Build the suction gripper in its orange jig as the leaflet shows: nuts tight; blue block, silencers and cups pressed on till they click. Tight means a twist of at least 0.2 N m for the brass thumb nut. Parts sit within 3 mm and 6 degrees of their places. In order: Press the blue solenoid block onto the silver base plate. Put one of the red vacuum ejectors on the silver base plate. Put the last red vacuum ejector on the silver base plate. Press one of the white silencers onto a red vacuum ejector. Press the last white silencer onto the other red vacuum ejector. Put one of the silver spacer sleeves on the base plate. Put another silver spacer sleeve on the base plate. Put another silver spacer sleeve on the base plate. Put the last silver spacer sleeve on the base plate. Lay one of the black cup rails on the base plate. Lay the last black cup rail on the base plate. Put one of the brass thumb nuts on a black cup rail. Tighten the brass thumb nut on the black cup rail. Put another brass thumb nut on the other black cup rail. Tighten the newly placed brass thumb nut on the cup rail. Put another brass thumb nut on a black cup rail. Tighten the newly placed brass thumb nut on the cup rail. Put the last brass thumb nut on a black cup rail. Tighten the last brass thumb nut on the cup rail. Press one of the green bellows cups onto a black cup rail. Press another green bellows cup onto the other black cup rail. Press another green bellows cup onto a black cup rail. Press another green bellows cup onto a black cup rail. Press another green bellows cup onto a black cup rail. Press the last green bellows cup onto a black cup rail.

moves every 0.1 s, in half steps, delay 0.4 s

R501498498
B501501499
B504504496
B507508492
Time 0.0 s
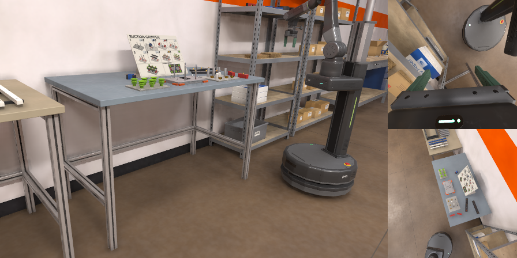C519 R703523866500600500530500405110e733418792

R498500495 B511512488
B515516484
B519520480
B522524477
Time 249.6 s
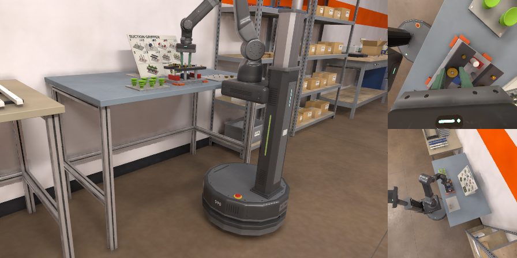C519 R490551673500600501400500501033e547420662

R502498501500392500500
R502498501500392500500
R502498501500392500500
R502500501500390500500
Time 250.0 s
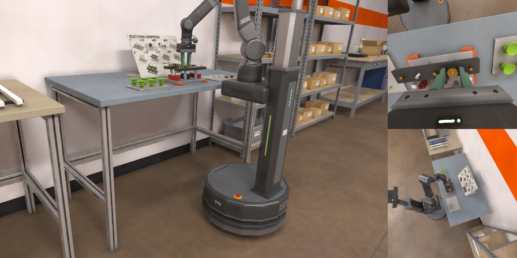C519 R490551673500600500431500428033e547420662

R500500500500390500500
R500500500500392500500
R502498501500392500500
R504498502502392501500
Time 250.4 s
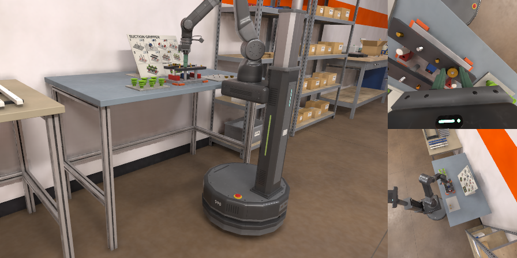C519 R490551673500600500505500400033e547420662

R502498501502398501500
R503500499500436500500
R502500501500478500500
hold
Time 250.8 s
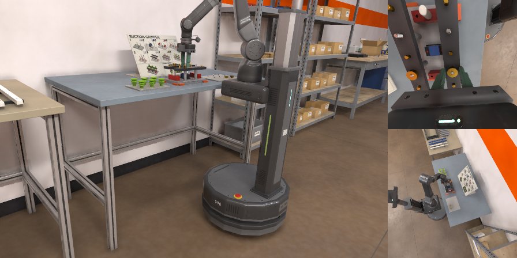C519 R490551673500600499577500436033e547420662

hold
R502498501500500500467
hold
hold
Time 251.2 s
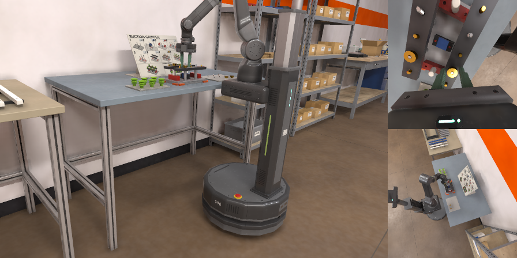C519 R490551673500600500595500469033e547420662

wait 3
R501500498500508500500
R501500498500542500500
R500500500500578500500
R500500500500596500500
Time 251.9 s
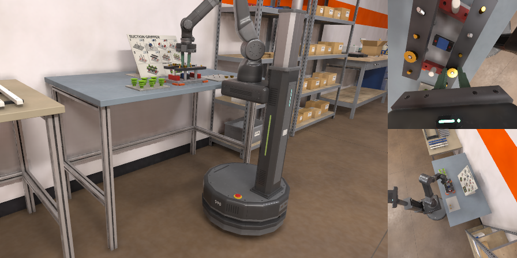C519 R490551673500600500595500469025e547420662

R500500500499598502500
R500500500499598502500
R500500500500600500500
R500500500500598500500
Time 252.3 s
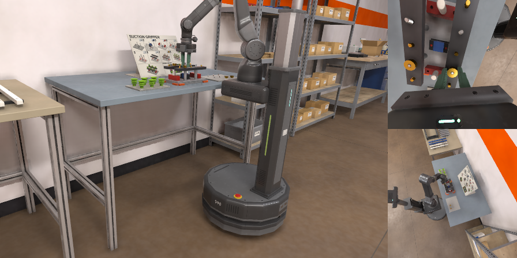C519 R490551673500600500582500442025e547420662

R500500500500598500500
R500500500500598500500
R500500500499598502500
R499500502500598500500
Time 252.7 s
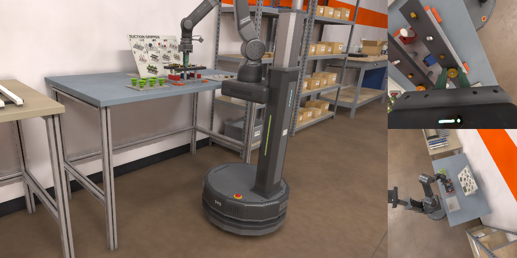C519 R490551673500600500521500402025e547420662

R501500503500598500500
R501500503500598500500
R501500503502596501500
R501500503502586501500
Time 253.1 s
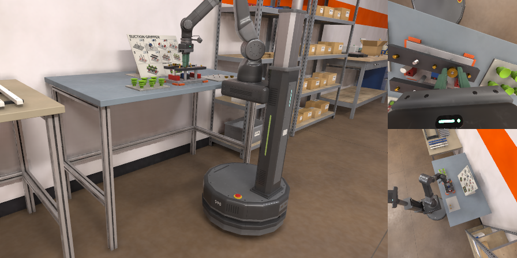C519 R490551673500600500450500413025e547420662

R501500503500574500500
R501500503499568502500
R501500503500566500500
R501500503500566500500
